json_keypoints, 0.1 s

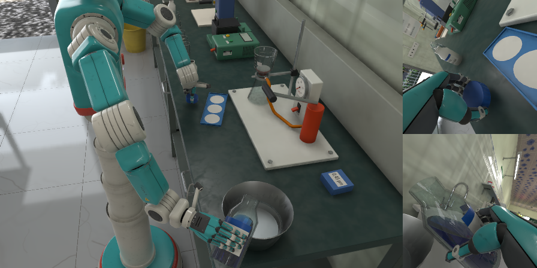R 272 -493 132, 78 -24 -58, 26 -72 64, 59, tips 8 -6 82, 13 63 84, 2 63 83, -9 62 81, -19 61 71. L 301 162 37, 0 0 -100, -22 -98 0, 39, tips 10 -6 82, 14 -55 83, 2 -55 83, -9 -50 80, -18 -50 72. Camera 129 -867 741, 15 75 -65, 98 -20 0
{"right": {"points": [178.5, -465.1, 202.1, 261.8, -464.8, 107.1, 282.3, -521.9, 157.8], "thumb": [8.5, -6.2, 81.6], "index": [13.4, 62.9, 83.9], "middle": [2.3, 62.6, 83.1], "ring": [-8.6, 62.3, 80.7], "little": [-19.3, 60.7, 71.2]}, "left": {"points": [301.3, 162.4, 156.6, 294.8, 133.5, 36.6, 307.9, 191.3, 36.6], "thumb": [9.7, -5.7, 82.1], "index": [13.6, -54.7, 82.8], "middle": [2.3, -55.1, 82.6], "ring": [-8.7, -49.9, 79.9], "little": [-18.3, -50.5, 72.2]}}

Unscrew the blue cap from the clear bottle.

{"right": {"points": [184.0, -459.1, 208.3, 259.6, -476.8, 111.4, 280.0, -517.9, 155.8], "thumb": [9.1, 32.0, 80.8], "index": [13.4, 46.1, 84.9], "middle": [3.6, 49.9, 82.0], "ring": [-8.1, 56.4, 80.8], "little": [-19.3, 59.4, 71.6]}, "left": {"points": [301.2, 163.5, 145.4, 296.4, 141.7, 25.5, 306.1, 184.4, 25.4], "thumb": [11.6, -34.0, 75.2], "index": [13.1, -37.6, 79.7], "middle": [2.5, -45.1, 80.7], "ring": [-8.2, -47.0, 79.4], "little": [-18.2, -50.3, 72.2]}}
